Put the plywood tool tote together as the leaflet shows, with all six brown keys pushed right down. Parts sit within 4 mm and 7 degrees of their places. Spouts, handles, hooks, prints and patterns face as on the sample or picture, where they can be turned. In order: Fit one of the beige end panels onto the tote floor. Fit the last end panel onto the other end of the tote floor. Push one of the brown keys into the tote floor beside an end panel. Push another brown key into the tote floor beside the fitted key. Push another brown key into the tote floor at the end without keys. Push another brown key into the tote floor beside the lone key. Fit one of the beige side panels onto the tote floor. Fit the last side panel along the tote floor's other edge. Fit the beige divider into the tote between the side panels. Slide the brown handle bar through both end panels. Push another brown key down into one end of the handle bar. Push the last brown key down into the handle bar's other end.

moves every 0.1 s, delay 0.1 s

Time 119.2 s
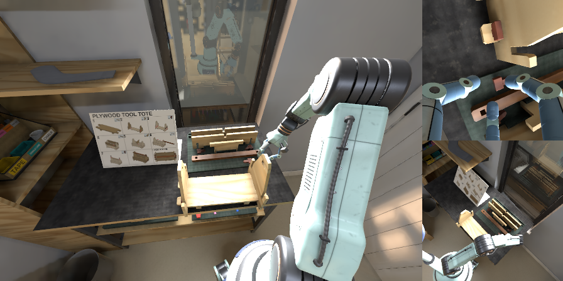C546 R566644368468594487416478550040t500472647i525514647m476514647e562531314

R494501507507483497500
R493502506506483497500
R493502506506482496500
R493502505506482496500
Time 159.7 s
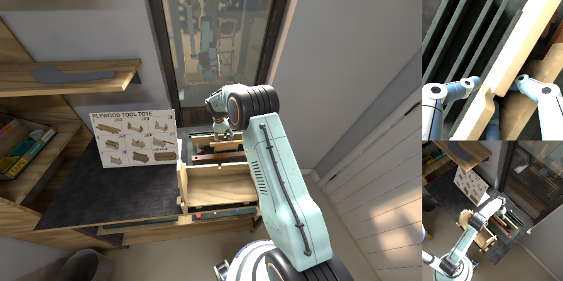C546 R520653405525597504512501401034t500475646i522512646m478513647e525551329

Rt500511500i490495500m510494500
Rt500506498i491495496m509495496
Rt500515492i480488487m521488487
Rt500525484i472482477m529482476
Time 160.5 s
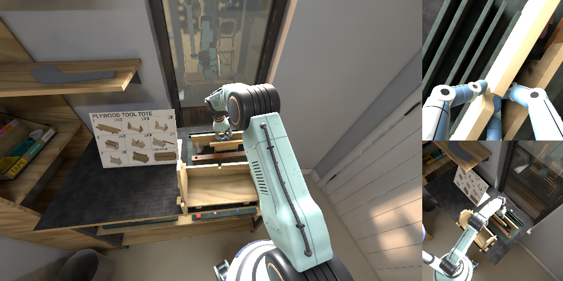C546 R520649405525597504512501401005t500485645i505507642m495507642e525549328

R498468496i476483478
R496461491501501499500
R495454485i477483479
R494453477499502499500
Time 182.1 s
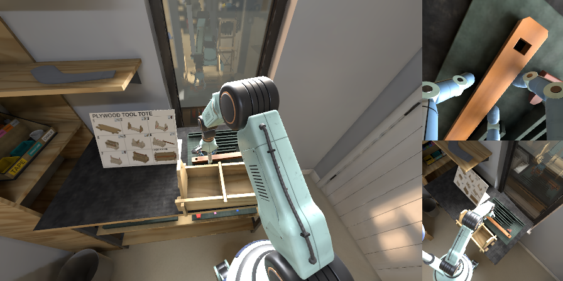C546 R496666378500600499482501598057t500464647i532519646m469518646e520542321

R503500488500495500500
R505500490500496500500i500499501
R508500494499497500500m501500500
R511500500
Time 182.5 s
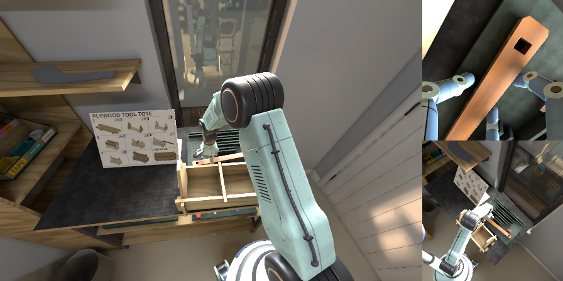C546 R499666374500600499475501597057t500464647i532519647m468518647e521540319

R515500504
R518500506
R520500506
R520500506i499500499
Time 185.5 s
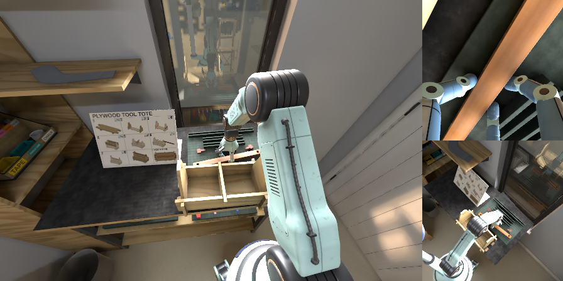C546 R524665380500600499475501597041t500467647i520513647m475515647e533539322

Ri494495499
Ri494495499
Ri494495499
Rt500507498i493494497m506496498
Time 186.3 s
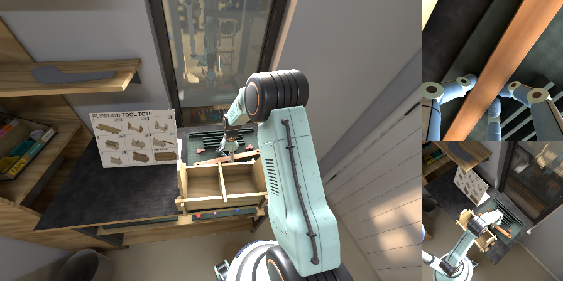C546 R524666380500600499475501597022t500468647i504510642m491510641e533539322

R499480500i485483486m512488491
R494475499
R486473498
R475471496501500500500
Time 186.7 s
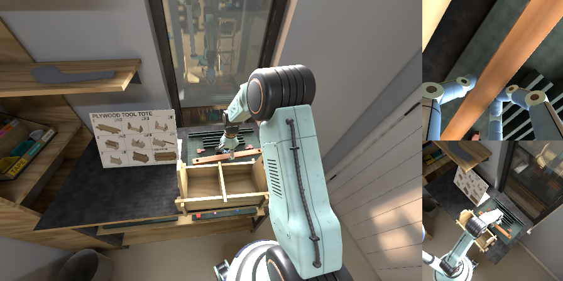C546 R522657380500600499475501597021t500468647i503511642m491510641e533534318

R464469494
R457473492
R453477491i486482486m513487490
R452480489
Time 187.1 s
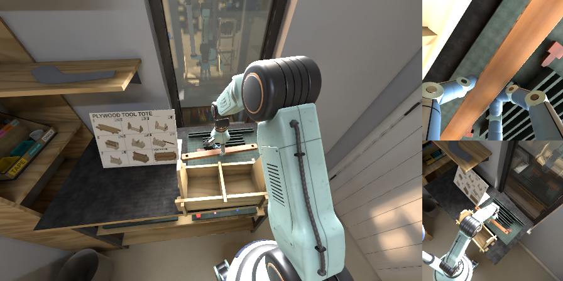C546 R506645377500600500475500597021t500468647i503511642m491510641e526530311

R451482488500499500500
R451483487
R450484486500499500500
R451486485
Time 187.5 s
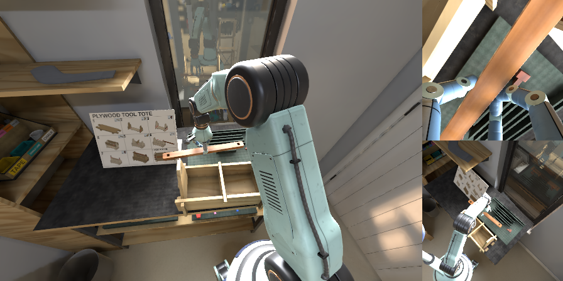C546 R484637372501600500474500597021t500468647i503511642m491510641e518529306

R450487484499499501500
R450488483499498501500i487481486
R451490481
R452492479500499500500
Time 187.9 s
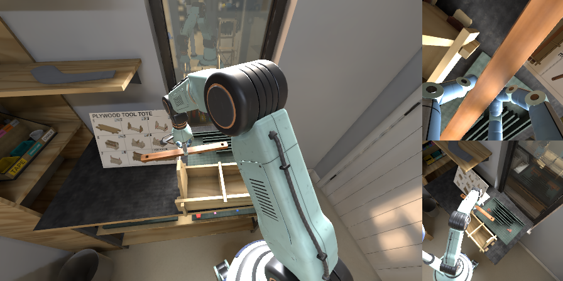C546 R463632365500600500472500596021t500468647i503510642m491510641e510531303

R452492477500499500500
R453494476
R453495476500498501500
R454496475
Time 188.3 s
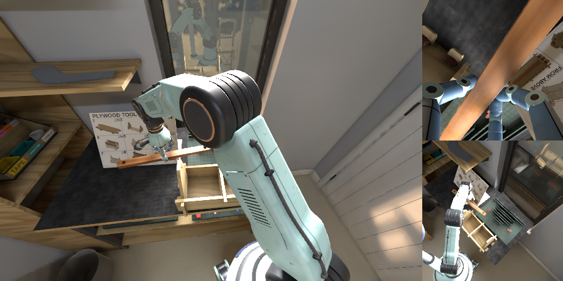C546 R442629355501600500471500596021t500468647i503510642m491510641e500535300

R453496474500498501500
R453497474
R454497472500500500500
R457498470500503500500
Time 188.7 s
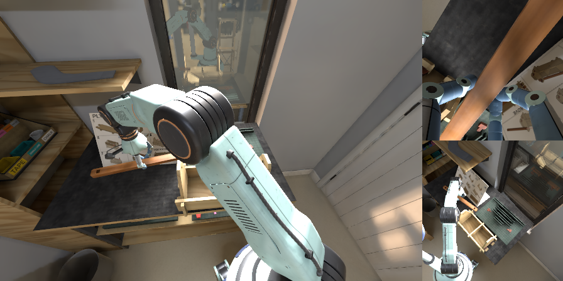C546 R422627343500600500469500595021t500468647i503510642m491510641e489541296

R459499468500506499500
R469499470501510495500
R482499474502512491500i488480486
R493498479502512490500
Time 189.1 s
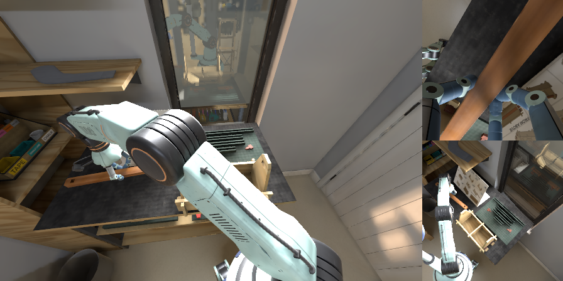C546 R407627330506600501480501598021t500468647i503510642m491510641e478550291

R503497485502510491500
R511496492501506494500
R515496498
R511498501
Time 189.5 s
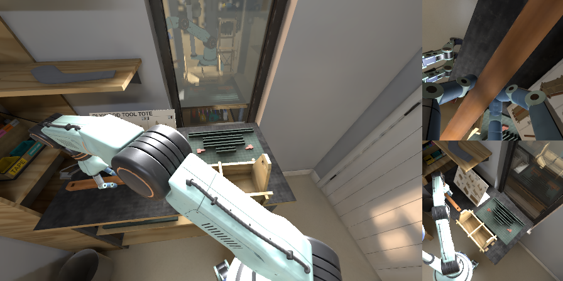C546 R409626325517598502492500600021t500468647i503510642m491510641e477550289

hold
hold
hold
R503501501498499499500
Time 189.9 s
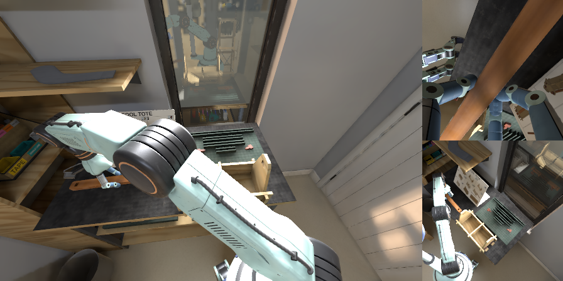C546 R411626325517598501492500600021t500468647i503510642m491510641e478549289

R505502502496499498500
R506503502496499497500
R505503502496499497500
R505503501497499497500
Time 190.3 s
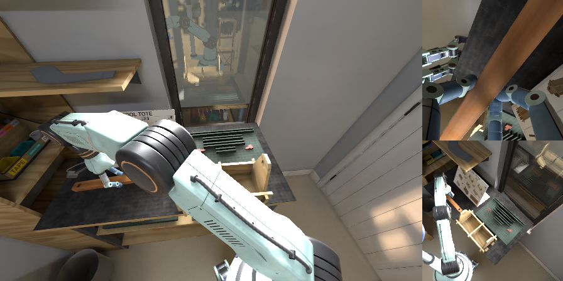C546 R413627325520598497490505599021t500468647i503510642m491510641e477551291

R504502501498499498500
hold
Ri488479487
R500500500
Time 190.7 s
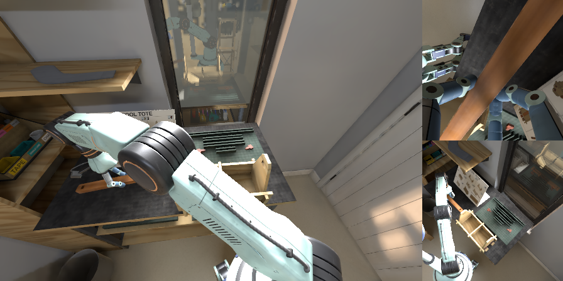C546 R414628326523597495489508599021t500468647i503510642m491510641e477552292

hold
hold
R502499499499500500500
R503499498
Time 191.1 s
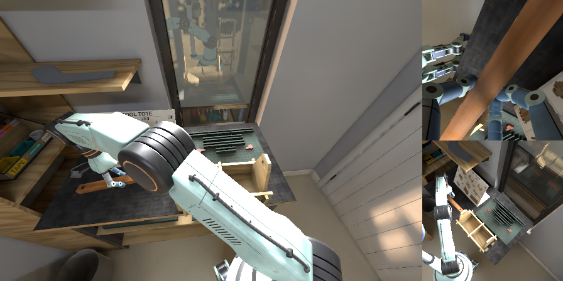C546 R414628326523597495489508599021t500468647i503510642m492510641e477552292

R503500498499501500500
R504500498
R504500500
R503499500
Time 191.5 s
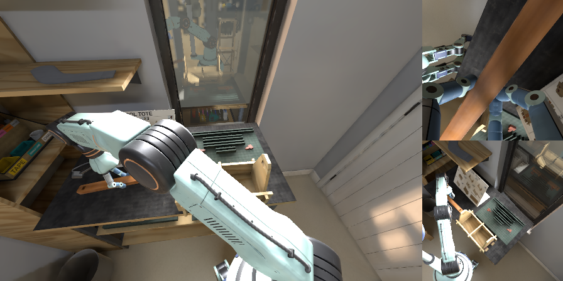C546 R416628325522597493490509599021t500468647i503510642m492510641e478550292

R502501500
R501503500
R500504500i489478486
R500503500500500501500
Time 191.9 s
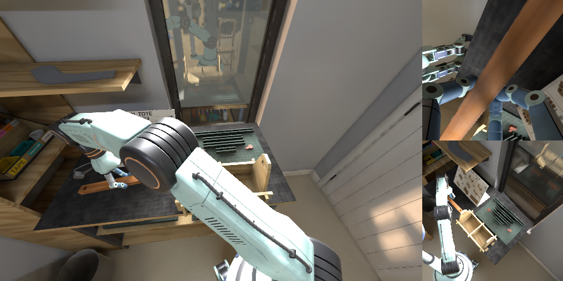C546 R416629325523597493490509599021t500468647i503510642m492510641e478550292

R500497500500500503500
R500491500499500505500
R501488500499499506500
R502488500499500506500
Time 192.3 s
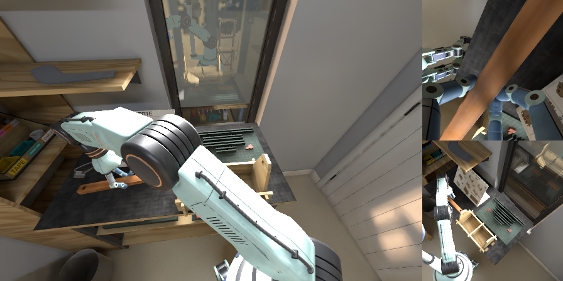C546 R416627325517598493490509599021t500468647i503510642m492510641e481546291

R502487500500500506500
R503487500499500506500
R504488500499500505500
R505490501500500504500
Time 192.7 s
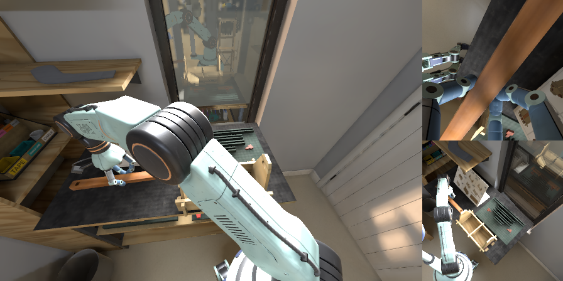C546 R417622325508599492489509599021t500468647i503510642m492510641e487539290

R506491501500500504500
R507494500
R509496501499500501500
R508497501
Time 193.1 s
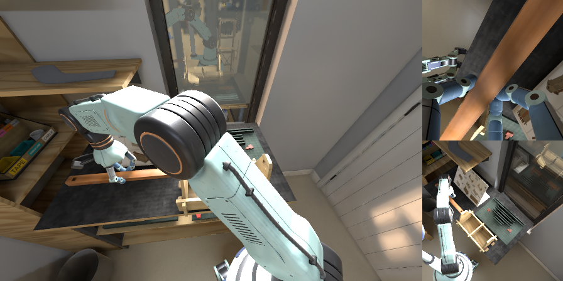C546 R419619325504600492488509599021t500468647i504510642m492510641e491535290

hold
R503499500
hold
hold
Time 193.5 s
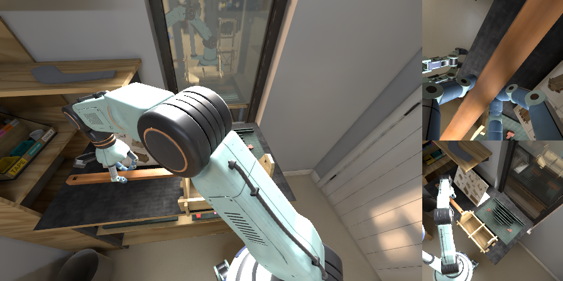C546 R420618325503600491488509599021t500468647i504510642m492510641e492534290

R500500502501500500500
R498501503502500499500
R498504502502500497500
R498507501501500495500
R498510500501500493500
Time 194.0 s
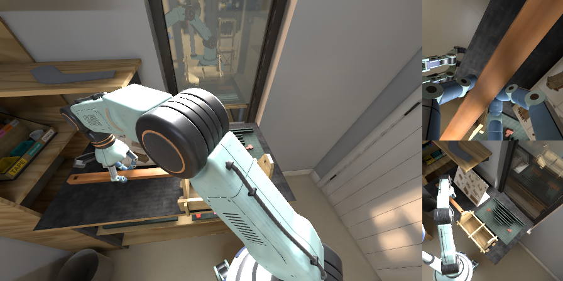C546 R419620326507600493489507599021t500468647i504510642m492510641e489537290

R499513500501500492500
R499513500501500491500
R500513500501500491500
R500511500500500493500
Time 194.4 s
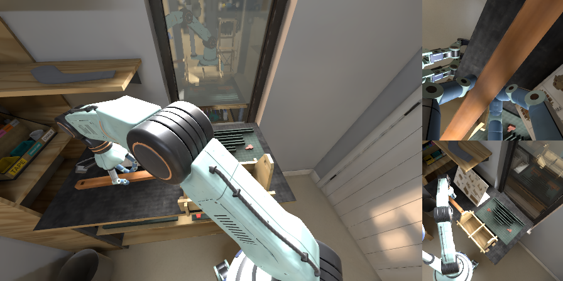C546 R419625326518598495490507599021t500468647i504510642m492510641e482545291

R501507500500500496500
R503503500500500498500
R504500500
R503500500
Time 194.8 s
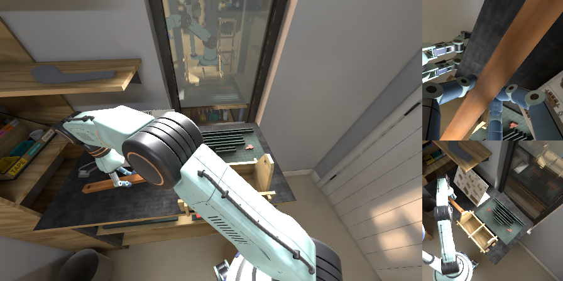C546 R420628326524597495490508599021t500468647i504510642m492510641e481546292

R502501500
R501502500
R500502500
R500503500
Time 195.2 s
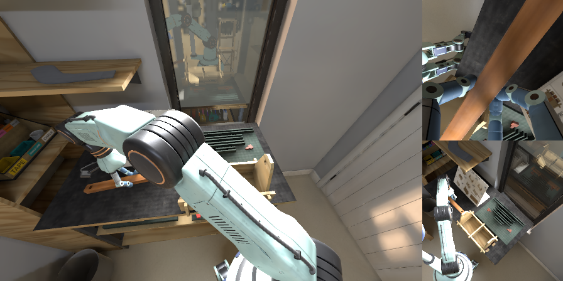C546 R421629326524597495490508599021t500468647i504510642m492510641e481546292

R500503500500500501500
Ri489477486
hold
R500500500
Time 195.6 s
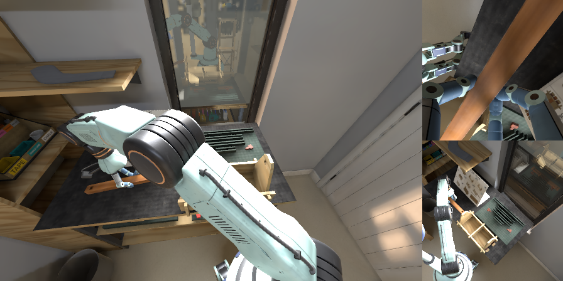C546 R421630326523597495490508599021t500468647i504510642m492510641e481546292

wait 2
R500498499500500501500
R500495499500500502500
R501493499499500503500
R501491499499500504500
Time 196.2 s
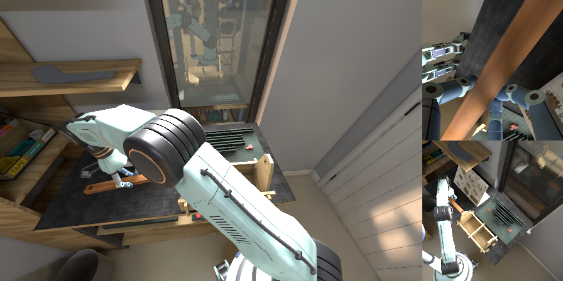C546 R421629326521598495490507599021t500468647i504510642m492510641e483544291

R501489499500500505500
R502489500500500506500
R503489500499500506500
R503490500499500505500
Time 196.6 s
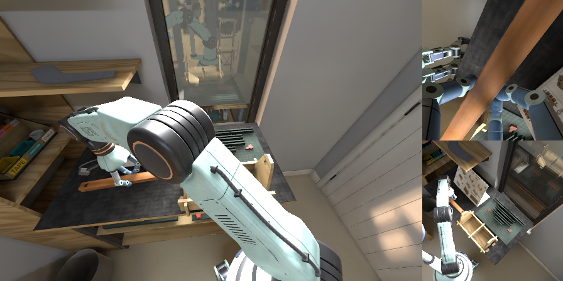C546 R421624326513599494490507599021t500468647i504510642m492510641e488538290

R503490501500500504500
R504490501500500504500
R505492500499500504500
R507493500499500503500
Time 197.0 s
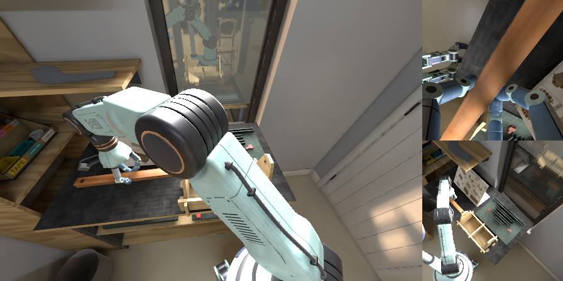C546 R423620326507600494489507599021t500468647i504510642m492510641e492534289

R507495501
R506497501
hold
hold
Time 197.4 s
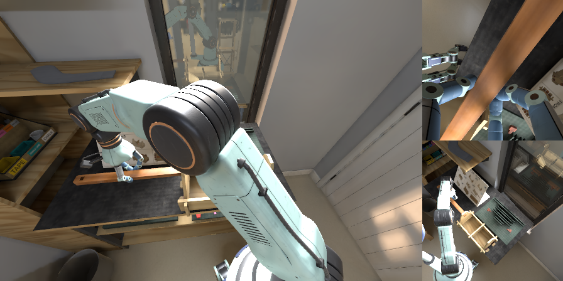C546 R425619326505600493489507599021t500468647i504510642m492510641e494532289

hold
R504498500500500501500
R509497500500500502500
R514497501
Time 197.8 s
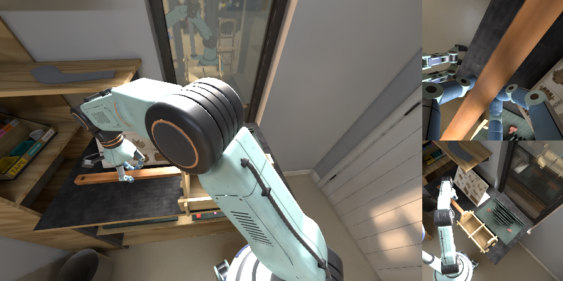C546 R427618326503600493489507599021t500468647i504510642m492510641e497530289

R519498502
R521498503500500499500
R522499502500501496500
R523499502500500491500
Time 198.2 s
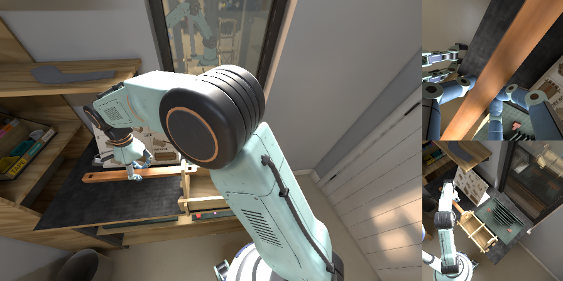C546 R436618327505600493490507599021t500468647i504510642m492510641e501526288

R523499502501500487500
R523500502501500485500
R524500502501500484500
R523499502502500484500
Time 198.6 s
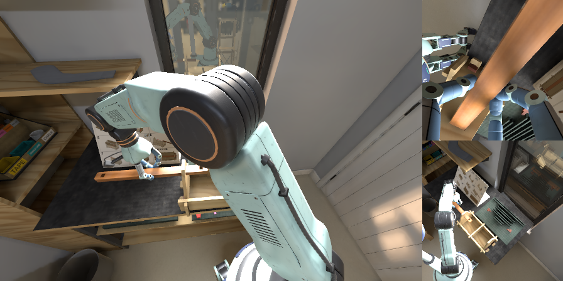C546 R447618328525597495491508599020t500468647i504510642m492510641e500527288

R522499502502500485500i490477487
R520500502501500486500
R520501502501500486500
R516500501501500488500
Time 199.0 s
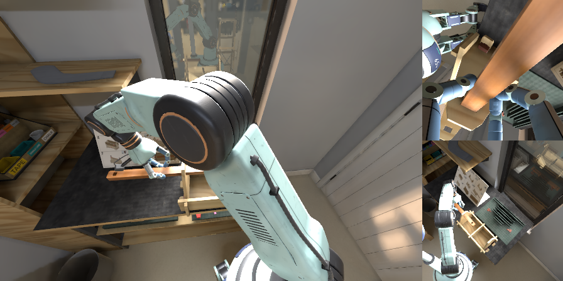C546 R456618329544590497492507599020t500468647i504509643m493509641e497530289

R512499500501500491500
R506499500500500495500
R502500500
R501500500500500499500
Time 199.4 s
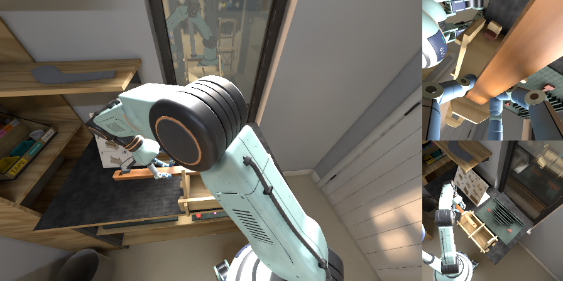C546 R460618329551586497493507599020t500467647i504509643m493509641e496531290

hold
Rt499521492i489485490m509491494
R500500500t500507498i497494497m503497498
Rt500499500i501500500m499500500
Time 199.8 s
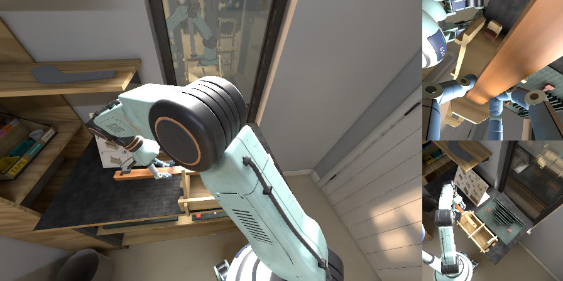C546 R460618329552586498493507600021t500467647i504510643m492510641e496531290

Rt500497500i503501500m497501500
Rt500496500i504502500m496502500
Rt500487499i527512502m481509503
Ri529511503m479509505
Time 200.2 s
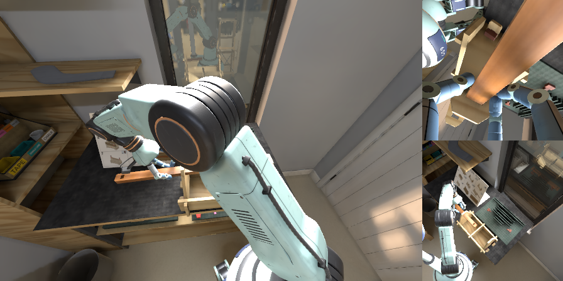C546 R460618329552585497493507599036t500460647i513514644m486513642e496531290

Rt500496499i521507502m482507504
Rt500505500i509502501m490503502
Rt500507500m494501501
hold
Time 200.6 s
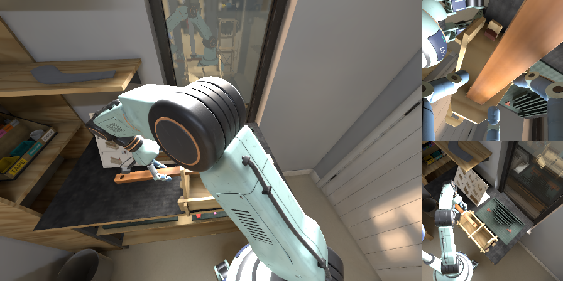C546 R460618329552585497493507599063t500458646i534520646m468519646e496531290

hold
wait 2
R499498500
R495491500
R490483500
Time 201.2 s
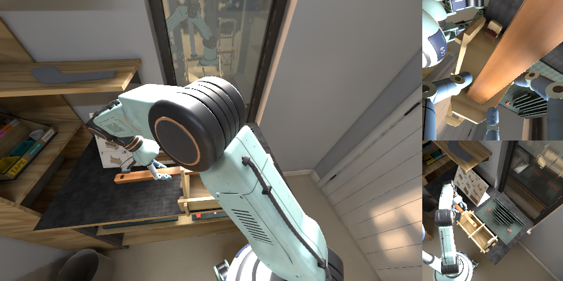C546 R459616329552585497493507599063t500460646i534520646m466520646e496531290

R488476501500500501500
R490472501500500503500
R505473501500500508500
R524478502500499513500
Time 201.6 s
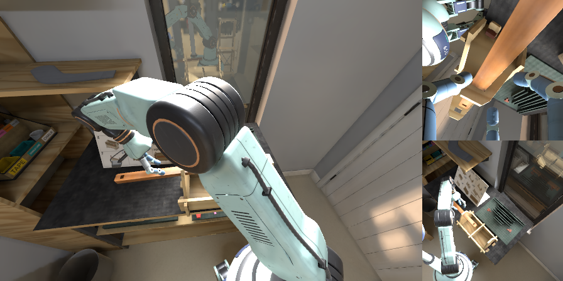C546 R455607330549587497493507599063t500460646i534520646m466520646e499528288

R540481502500499516500
R550484502500500517500
R552490502500500517500
R549496501501500516500
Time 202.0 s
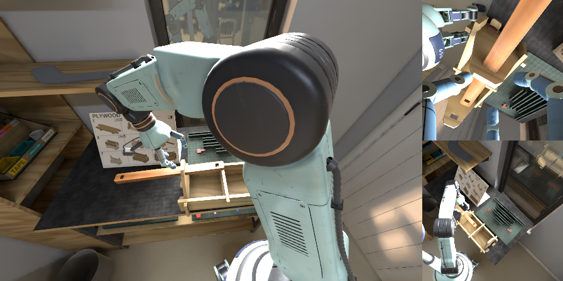C546 R472600331527596498491505599063t500460646i534520646m466520646e523513279

R541502500502501514500
R531509500502501511500
R517514501501501506500
R507515501
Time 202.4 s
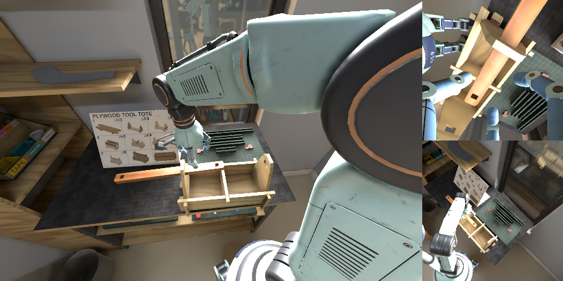C546 R488602331507600500491500600063t500460646i534520646m466520646e536509270

R501510500500500500500
hold
hold
hold
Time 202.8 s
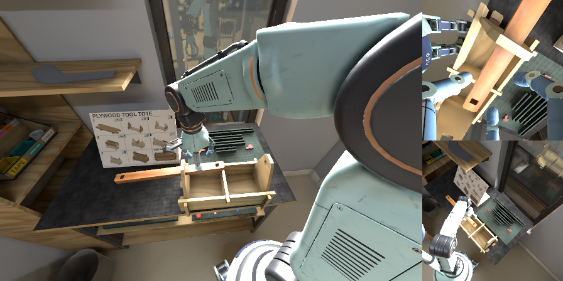C546 R489605331506600501491500600063t500460646i534520646m466520646e536509270

R501509501500499501500
R502517502
R502520502500499500500
R501517501500499500500
